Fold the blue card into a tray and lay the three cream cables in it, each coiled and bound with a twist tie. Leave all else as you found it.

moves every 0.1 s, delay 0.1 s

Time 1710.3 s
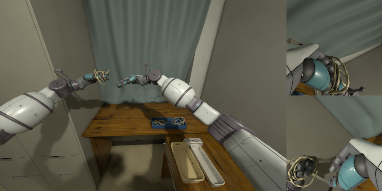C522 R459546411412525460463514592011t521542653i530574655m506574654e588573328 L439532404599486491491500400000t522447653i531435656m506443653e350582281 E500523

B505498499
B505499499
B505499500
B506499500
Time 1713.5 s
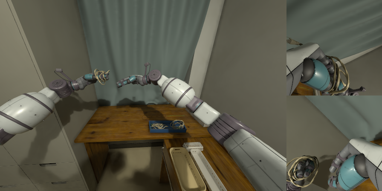C522 R459546411412525460463514592011t521542653i530574655m506574654e588573328 L439532404599486491491500400000t522447653i531435656m506443653e350582280 E500523

B509498499
B508498499
B506499499
B505499499
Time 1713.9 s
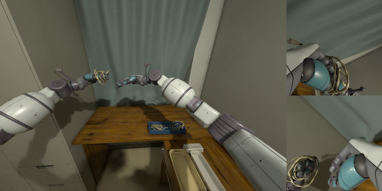C522 R459546411412525460463514592011t521542653i530574655m506574654e588573328 L439532404599486491491500400000t522447653i531435656m506443653e350582280 E500523

hold
hold
B500500500
B501500500
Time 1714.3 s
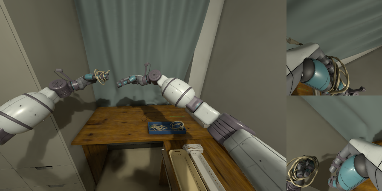C522 R459546411412525460463514592011t521542653i530574655m506574654e588573328 L439532404599486491491500400000t522447653i531435656m506443653e350582281 E500523

hold
B502499500
hold
B502499499
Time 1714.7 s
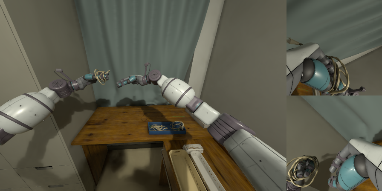C522 R459546411412525460463514592011t521542653i530574655m506574654e589573328 L439532404599486491491500400000t522447653i531435656m506443653e350582281 E500523

B502500499
B503500500
B503499500
B504499500
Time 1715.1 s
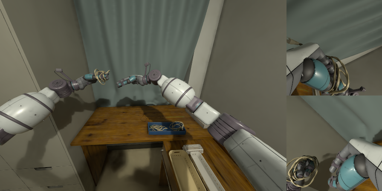C522 R459546411412525460463514592011t521542653i530574655m506574654e588573328 L439532404599486491491500400000t522447653i531435656m506443653e350582281 E500523

B504499499
B504499499
B504499499
B504499500
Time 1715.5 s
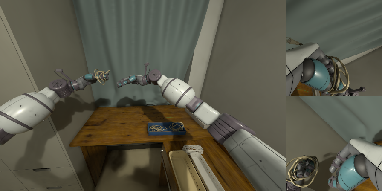C522 R459546411412525460463514592011t521542653i530574655m506574654e588573328 L439532404599486491491500400000t522447653i531435656m506443653e350582281 E500523

B505499500
B505499499
B505499499
B505498499
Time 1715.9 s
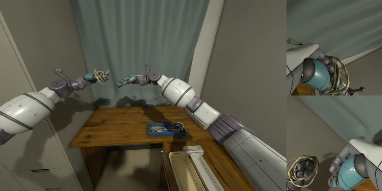C522 R459546411412525460463514592011t521542653i530574655m506574654e588573328 L439532404599486491491500400000t522447653i531435656m506443653e350582281 E500523

B505498500
B505499499
B505499499
B506499499
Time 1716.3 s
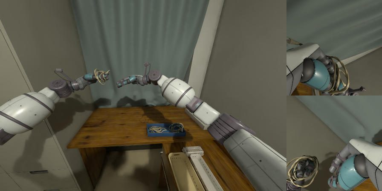C522 R459546411412525460463514592011t521542653i530574655m506574654e588573328 L439532404599487491491500400000t522447653i531435656m506443653e350582281 E500523

B506499500
B506499499
B505498499
B505498499
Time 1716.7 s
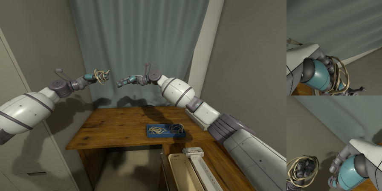C522 R459546411412525460463514592011t521542653i530574655m506574654e588573328 L439532404599486491491500400000t522447653i531435656m506443653e350582280 E500523

B505498500
B505499499
B505499499
B505499499
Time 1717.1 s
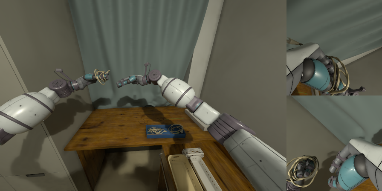C522 R459546411412525460463514592011t521542653i530574655m506574654e588573328 L439532404599486491491500400000t522447653i531435656m506443653e350582281 E500523

B505499500
B505499500
B505499499
B504499499
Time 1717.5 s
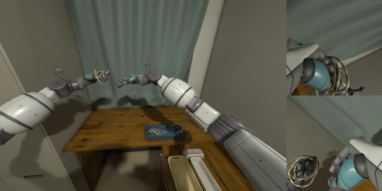C522 R459546411412525460463514592011t521542653i530574655m506574654e588573328 L439532404599486491491500400000t522447653i531435656m506443653e350582281 E500523

B504499500
B504499500
B503499499
B503499499
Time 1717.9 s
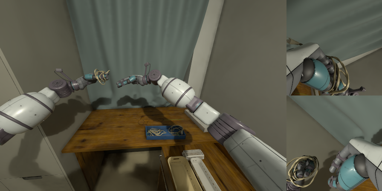C522 R459546411412525460463514592011t521542653i530574655m506574654e588573328 L439532404599486491491500400000t522447653i531435656m506443653e350582281 E500523

hold
B502500500
B502500500
hold
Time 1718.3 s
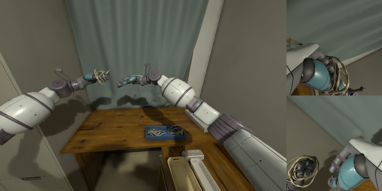C522 R459546411412525460463514592011t521542653i530574655m506574654e588573328 L439532404599486491491500400000t522447653i531435656m506443653e350582281 E500523

B502499500
hold
hold
hold
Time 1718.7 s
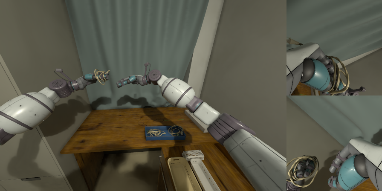C522 R459546411412525460463514592011t521542653i530574655m506574654e588573328 L439532404599486491491500400000t522447653i531435656m506443653e350582281 E500523

R499500499 B501500500
B503499500
B505499499
B507498499
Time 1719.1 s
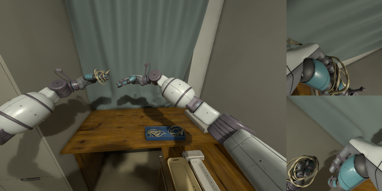C522 R459546411412525460463513592011t521542653i530574655m506574654e589573329 L439532404599486491491500400000t522447653i531435656m506443653e351582281 E500523

B509498498
B510498499
B510498499
B510497499
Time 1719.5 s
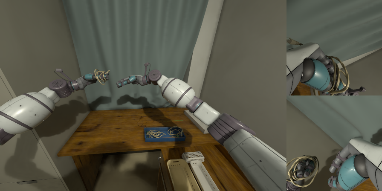C522 R459546411412525460463514592011t521542653i530574655m506574654e588573328 L439532404599487491491500400000t522447653i531435656m506443653e350582280 E500523

B509497499
B508498499
B507499499
B506499499
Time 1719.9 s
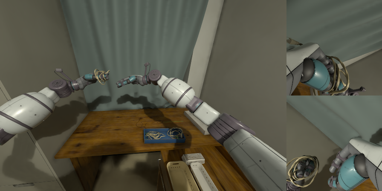C522 R459546411412525460463514592011t521542653i530574655m506574654e588573328 L439532404599487491491500400000t522447653i531435656m506443653e350582280 E500523

B504499499
hold
hold
B501500500
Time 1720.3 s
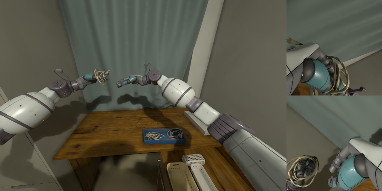C522 R459546411412525460463514592011t521542653i530574655m506574654e588573328 L439532404599486491491500400000t522447653i531435656m506443653e350582281 E500523

hold
B502499500
B503499500
B504499500
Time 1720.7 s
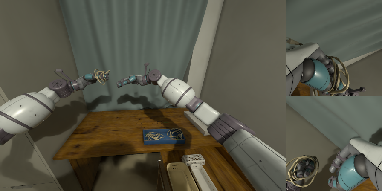C522 R459546411412525460463514592011t521542653i530574655m506574654e589573328 L439532404599486491491500400000t522447653i531435656m506443653e350582281 E500523

B504499499
B504499499
B504499499
B505499500
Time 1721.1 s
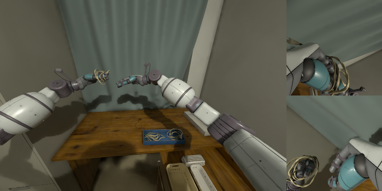C522 R459546411412525460463514592011t521542653i530574655m506574654e588573328 L439532404599486491491500400000t522447653i531435656m506443653e350582281 E500523

B505499499
B505499499
B505499499
B505498500
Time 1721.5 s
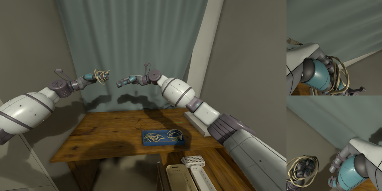C522 R459546411412525460463514592011t521542653i530574655m506574654e588573328 L439532404599486491491500400000t522447653i531435656m506443653e350582281 E500523

B505498500
B505499499
B505499499
B505499499
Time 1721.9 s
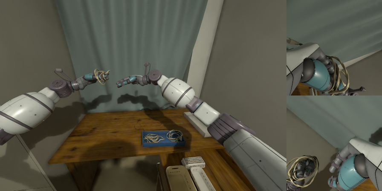C522 R459546411412525460463514592011t521542653i530574655m506574654e588573328 L439532404599486491491500400000t522447653i531435656m506443653e350582281 E500523

B504499500
B504499500
B503499500
B503499499
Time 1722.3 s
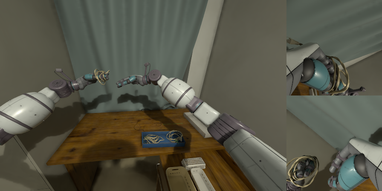C522 R459546411412525460463514592011t521542653i530574655m506574654e588573328 L439532404599486491491500400000t522447653i531435656m506443653e350582281 E500523

hold
B502500500
hold
hold
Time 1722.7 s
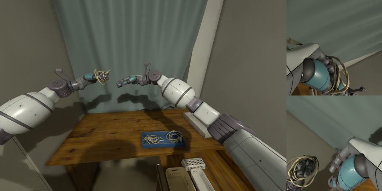C522 R459546411412525460463514592011t521542653i530574655m506574654e588573328 L439532404599486491491500400000t522447653i531435656m506443653e350582281 E500523

hold
hold
hold
hold
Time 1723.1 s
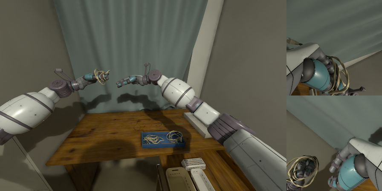C522 R459546411412525460463514592011t521542653i530574655m506574654e588573328 L439532404599486491491500400000t522447653i531435656m506443653e350582281 E500523

hold
E500501
E500514
E500534
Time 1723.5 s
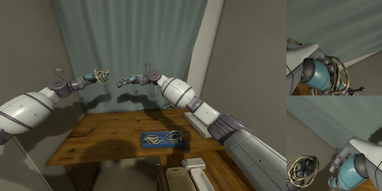C523 R459546411412525460463514592011t521542653i530574655m506574654e588573328 L439532404599486491491500400000t522447653i531435656m506443653e350582281 E500523

E500551
E500550
hold
hold
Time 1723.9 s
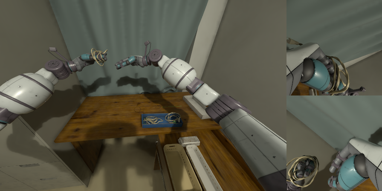C532 R459543412412525460463514592011t521542653i530574655m506574654e588569329 L439528404599486491491500400000t522447653i531435656m506443653e350579282 E500532

hold
hold
hold
hold
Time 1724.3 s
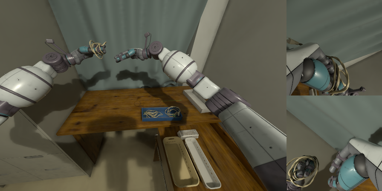C535 R459541412412525460463514592011t521542653i530574655m506574654e588568329 L439527405599486491491500400000t522447653i531435656m506443653e350577282 E500536

hold
Rt500498500i500503501
Rt500488502i499515503m500495496
Rt500469503i496534503m501480473
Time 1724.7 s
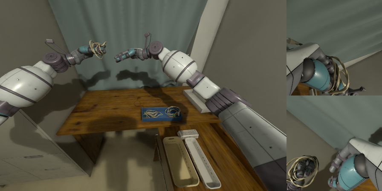C535 R459541412412525460463514592012t521542653i530574655m506574654e588568329 L439527405599486491491500400000t522447653i531435656m506443653e350577282 E500536

Rt501459501i495546499m502480453
Rt501459497i494539495m502487450
Rt500471495i495523494m501500466
Rm501502484
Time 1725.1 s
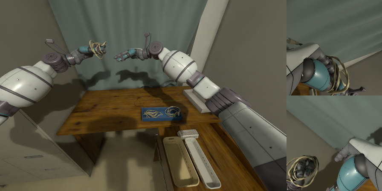C535 R459541412412525460463514592070t522498655i524623655m508553603e588568329 L439527405599486491491500400000t522447653i531435656m506443653e350577282 E500536

Ri498504499
Rm500500498
Rt500499500
hold
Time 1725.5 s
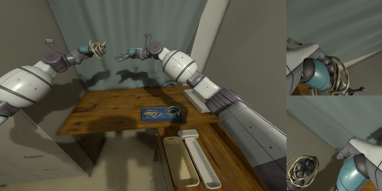C535 R459541412412525460463514592085t521487652i522630652m509554593e588568329 L439527405599486491491500400000t522447653i531435656m506443653e350577282 E500536

R501500500t500506502i500499501
R517506502502501495500t500510501i500496501 L505501502
R536513506503501490500t500509501i500496501 L511502505500499499500
R550517508504502487500i500495501 L516503507
